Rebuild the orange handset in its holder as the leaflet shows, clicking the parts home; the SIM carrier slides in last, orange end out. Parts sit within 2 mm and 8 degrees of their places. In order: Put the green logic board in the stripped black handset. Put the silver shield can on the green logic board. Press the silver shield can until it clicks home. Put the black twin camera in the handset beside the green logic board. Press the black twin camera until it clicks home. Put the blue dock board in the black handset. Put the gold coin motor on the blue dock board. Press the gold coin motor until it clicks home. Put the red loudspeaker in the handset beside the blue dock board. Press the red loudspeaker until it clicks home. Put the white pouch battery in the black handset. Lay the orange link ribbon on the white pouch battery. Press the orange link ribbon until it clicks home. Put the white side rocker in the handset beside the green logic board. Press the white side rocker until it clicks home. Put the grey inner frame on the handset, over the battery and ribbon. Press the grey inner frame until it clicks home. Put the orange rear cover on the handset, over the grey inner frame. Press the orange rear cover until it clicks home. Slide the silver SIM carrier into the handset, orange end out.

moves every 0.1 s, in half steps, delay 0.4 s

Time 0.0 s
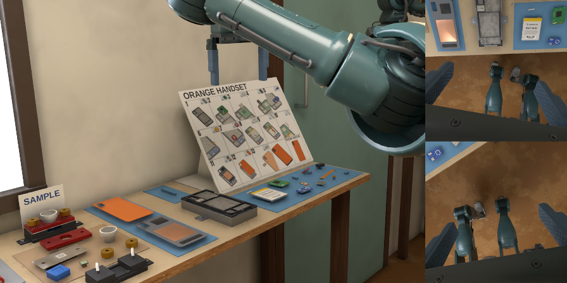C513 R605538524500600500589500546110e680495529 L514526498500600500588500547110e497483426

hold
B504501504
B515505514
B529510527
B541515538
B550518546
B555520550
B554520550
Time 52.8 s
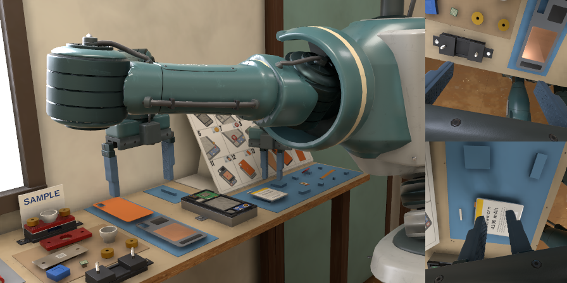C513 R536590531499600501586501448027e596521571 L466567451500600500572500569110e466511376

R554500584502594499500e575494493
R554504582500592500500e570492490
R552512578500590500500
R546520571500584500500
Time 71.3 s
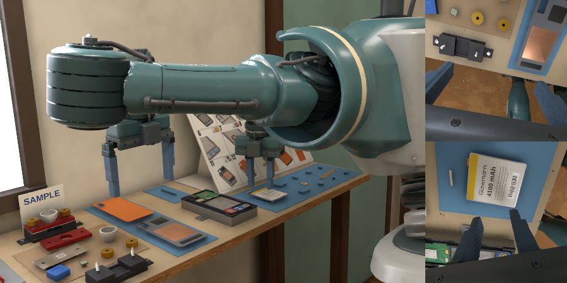C513 R527592518500600500587500451042e582524565 L466567451500600500572500569110e466511376

R501504502500504500500
R500500500
hold
hold
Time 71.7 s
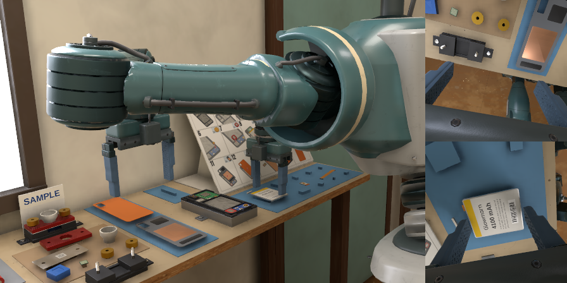C513 R532597525500600500566500425078e591526569 L466567451500600500572500569110e466511376

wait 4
R500506500
R498510501
R498514501502500499500
R500514500
hold
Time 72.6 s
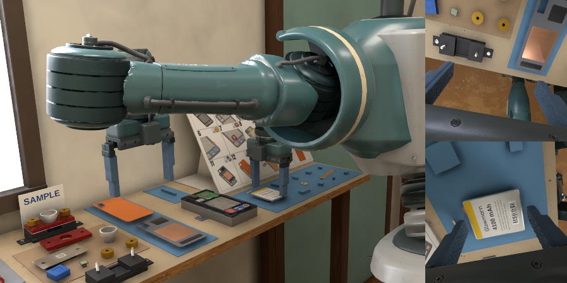C513 R532597525500600500566500425081e592527569 L466567451500600500572500569110e466511376

hold
R500500500500500500497
R500500500500500500496
hold
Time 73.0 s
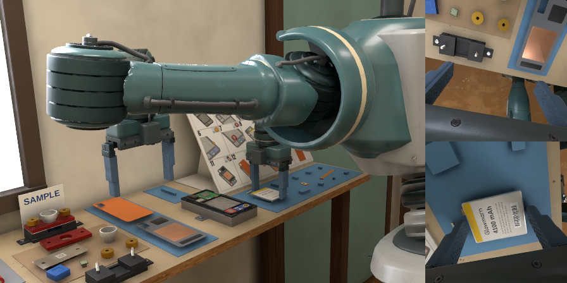C513 R532599525500600501566501425081e591528569 L466567451500600500572500569110e466511376

R500500500500500500497
hold
R500500500500500500497
hold
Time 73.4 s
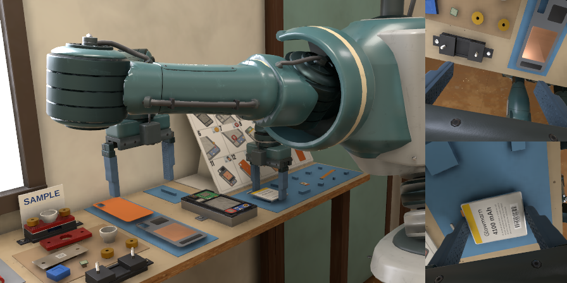C513 R532600525500600501566500425077e591528569 L466567451500600500572500569110e466511376

hold
R500500500500500500496
R500500500500500500508
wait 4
R494480495498500501500
R483460488
R458454471500498503500
R433458455499498506500
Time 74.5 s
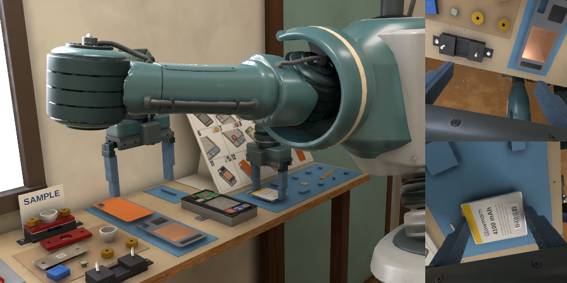C513 R532600525500600501566501425074e591528569 L466567451500600500572500569110e466511376

R419472443498498507500
R417488440496498505500
R418502442496496505500
R426512448498496507500
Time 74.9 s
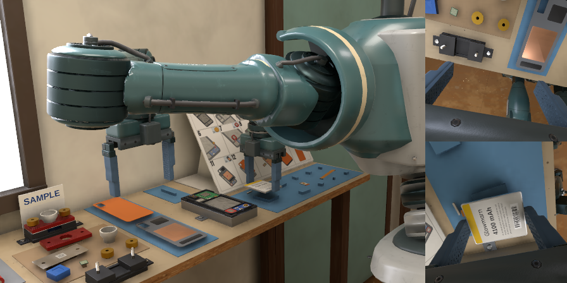C513 R526592521498600500566501425074e587525567 L466567451500600500572500569110e466511376

R445516461
R466516475498500504500
R486512491
hold
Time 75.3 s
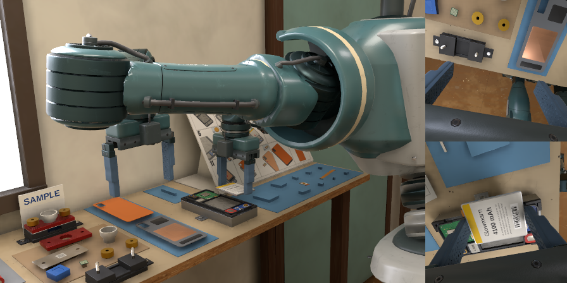C513 R508590508495600498568502427074e570526558 L466567451500600500572500569110e466511376

hold
hold
hold
hold
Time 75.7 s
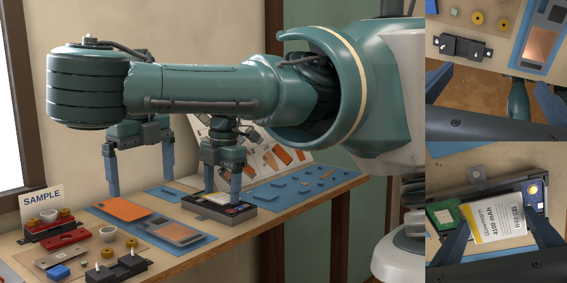C513 R502593504493600497568503427074e563528553 L466567451500600500572500569110e466511376

hold
R500504500
R498508501502500499500
R498508501
R501504502
R503502500
R504502499
R502502499499500498500
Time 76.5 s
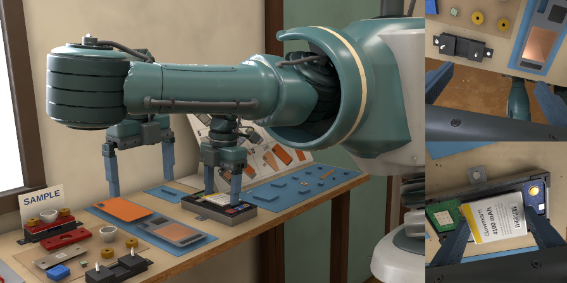C513 R501594504493600497568503427074e563529553 L466567451500600500572500569110e466511376

R500500500498500497500
R500500500496500498500
hold
hold
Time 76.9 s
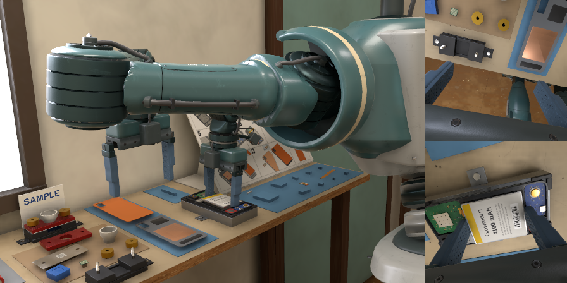C513 R502595504493600497568503427074e563529553 L466567451500600500572500569110e466511376

hold
hold
hold
hold
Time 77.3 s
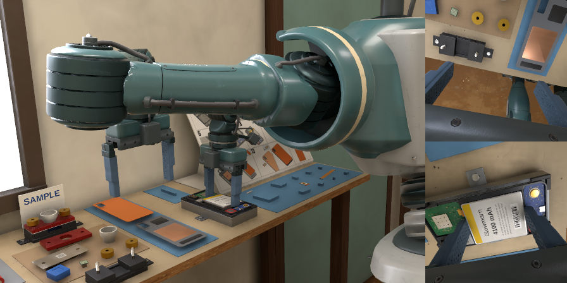C513 R502595504494600495568500427074e564530553 L466567451500600500572500569110e466511376

R500500500500500500510
R500500500500500500505
hold
hold
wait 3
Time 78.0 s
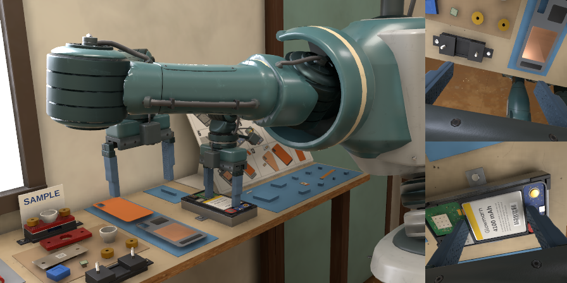C513 R502595504494600495568500427079e564530553 L466567451500600500572500569110e466511376

hold
R514490512502506499500e511486512
R532478526500516497500e527478525
R554478544500526497500
R572484558500536497524
R584492567500542497500
R585498569499542496500
R585500569499542496500
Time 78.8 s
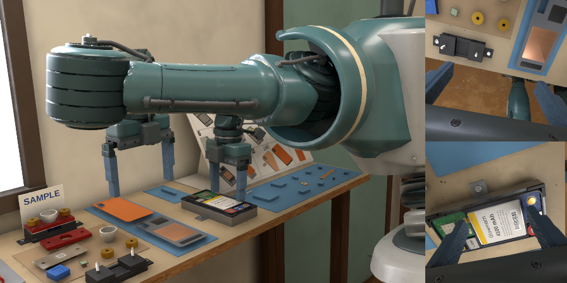C513 R507592508495600496562500421079e566527555 L466567451500600500572500569110e466511376

R585500569500542497500
R585500569500540497500
R586500570499542496500
R583500570499542496500
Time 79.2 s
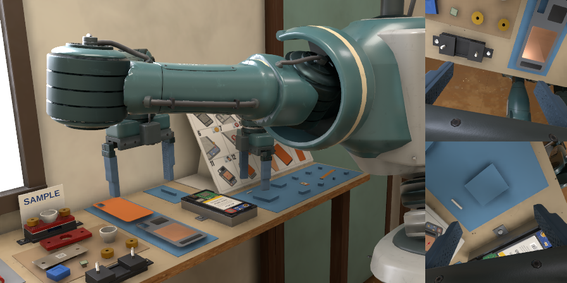C513 R525590522496600497535499406103e585525566 L466567451500600500572500569110e466511376

R583500570500542497500e607490499
R586500570502542496500e607486492
R585500569502542496500
R584502567500542497500
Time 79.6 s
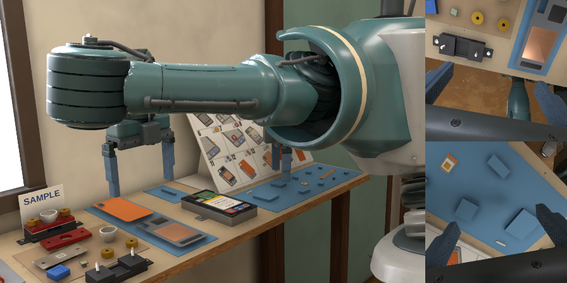C513 R543590538497600498504498400103e608525572 L466567451500600500572500569110e466511376

R581506567502540499500
R577520565502540499500
R568534556500536497500
R550536540500526497500
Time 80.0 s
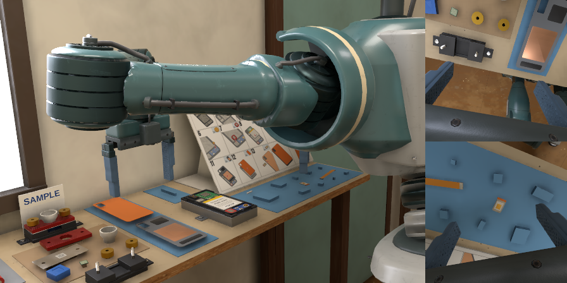C513 R562590553498600499472499404103e632523571 L466567451500600500572500569110e466511376

R528530524502516499500
R511516512502508499500
hold
hold
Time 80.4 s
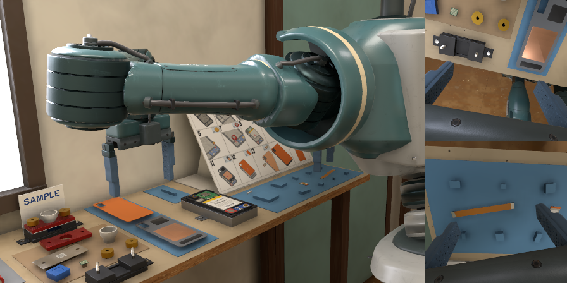C513 R578595566499600499446499416103e651523564 L466567451500600500572500569110e466511376

hold
hold
hold
hold
R500508500
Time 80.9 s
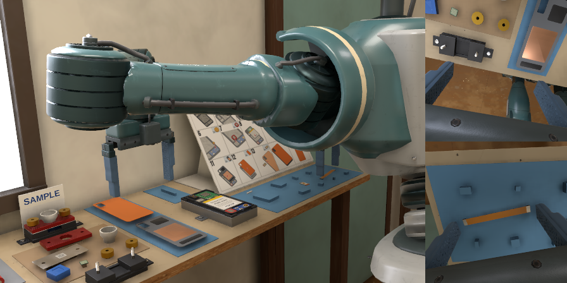C513 R580598568500600500441500419103e653524562 L466567451500600500572500569110e466511376

R501514502501500502500
R501514502
R500512500
R500510500
R500508500
hold
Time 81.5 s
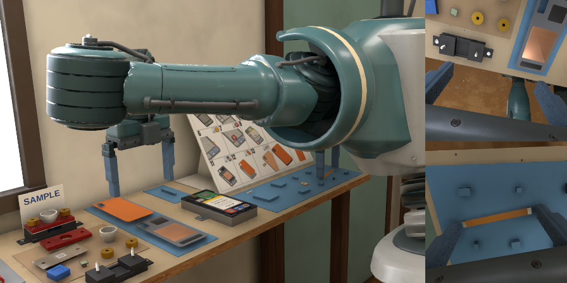C513 R580600568499600501442500419103e653524562 L466567451500600500572500569110e466511376

hold
R500504500500500500497
hold
hold
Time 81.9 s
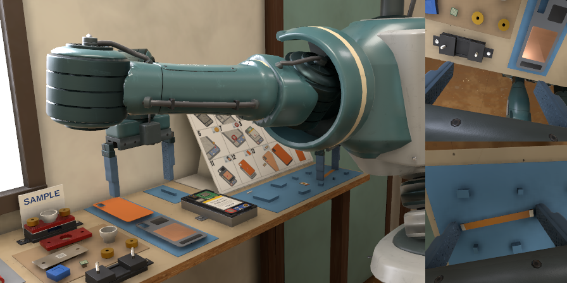C513 R580602568499600501442500419103e653525563 L466567451500600500572500569110e466511376

R500504500500500500497
hold
R500504500500500500497
hold
hold
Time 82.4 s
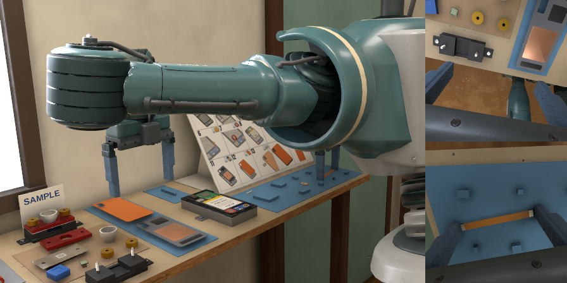C513 R580602568499600501442500419101e653525563 L466567451500600500572500569110e466511376

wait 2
R495480496500498500500
R483458488500492500500
R460448467500478500500e468486517
R436452448500464500500
R422468436500456500500
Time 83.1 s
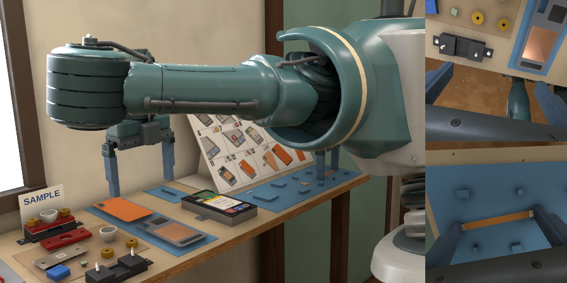C513 R580602568499600501442500419097e653525563 L466567451500600500572500569110e466511376

R418488432499456498500
R414498430500458500500
R413500428500458500500e386500521
R413500428500458500500
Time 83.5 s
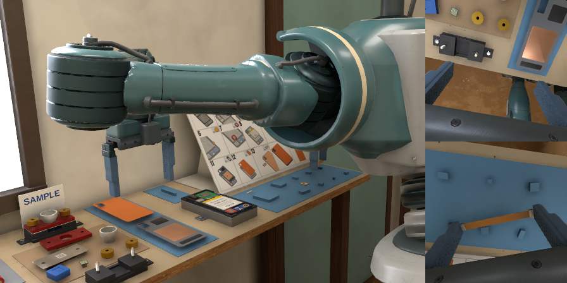C513 R570591560499600501459500409097e646522566 L466567451500600500572500569110e466511376

R413500428500456500500
R413500428498456501500
R413500428498458501500
R413500428498458501500
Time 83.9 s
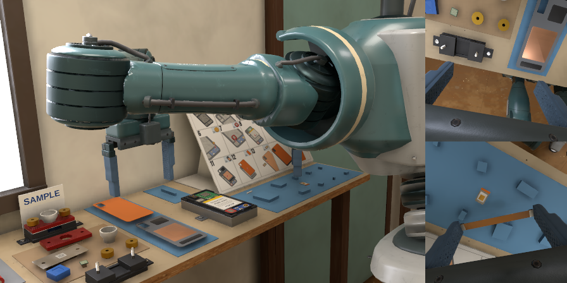C513 R551590544500600501491501400097e623523572 L466567451500600500572500569110e466511376

R413500428498456501500e392502464
R414500430500456500500e396500456
R414500430501458502500e400498448
R415506431500460503500
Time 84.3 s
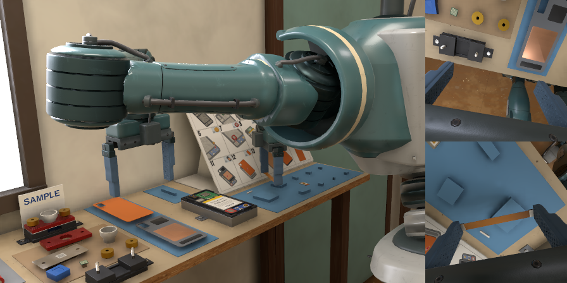C513 R532590528500600500523500403097e597525571 L466567451500600500572500569110e466511376

R426512438498462501500
R445518454498472501500
R467520473498484501500
R484512489501492502500
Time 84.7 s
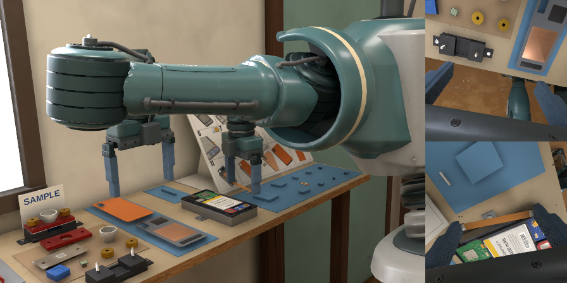C513 R513591513500600500553500415097e573525561 L466567451500600500572500569110e466511376

hold
R498500501
hold
hold
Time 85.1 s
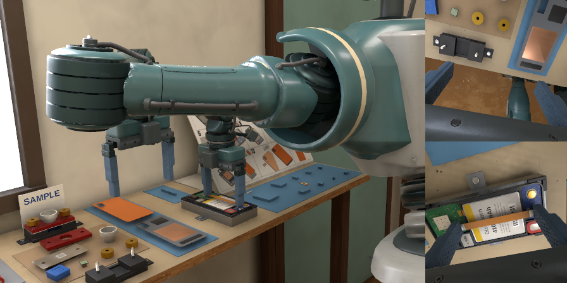C513 R502594504500600500568500427097e561528551 L466567451500600500572500569110e466512376

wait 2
R501500502498500501500
R501502502
hold
R500504500
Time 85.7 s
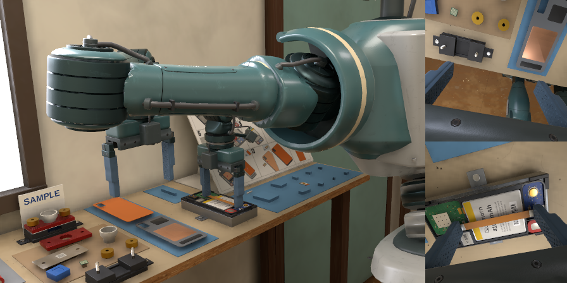C513 R502594504499600500568501427097e560528550 L466567451500600500572500569110e466512376

hold
hold
hold
hold
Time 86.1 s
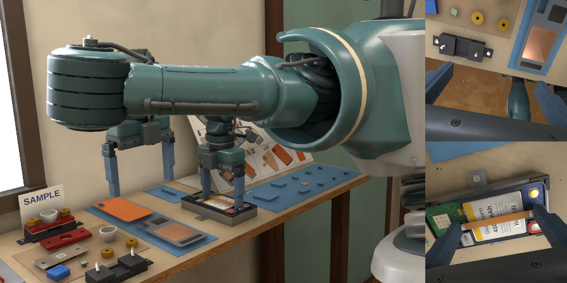C513 R502595504499600500568501427097e561528551 L466567451500600500572500569110e466512376

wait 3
R500500500500500500504
hold
R500498500
R500494500
R500492500
R499496498502500499500
